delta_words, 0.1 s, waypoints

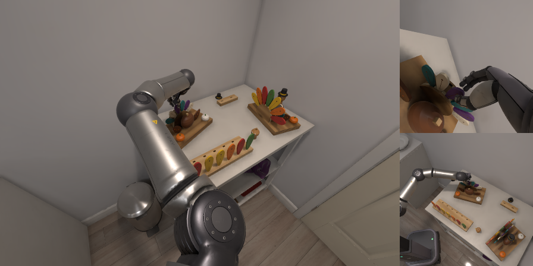R -119 450 645, 12 98 16, -81 0 59, 18, tips 12 24 104, 20 55 105, 5 54 105, -9 34 55. Base. Head -78 45. Camera 1454, 0 71 71, 100 0 0

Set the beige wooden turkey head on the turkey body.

R left 3 up 27 near 5 close 1t500500500i500500500m500500500r500500500 B501500499 E503500
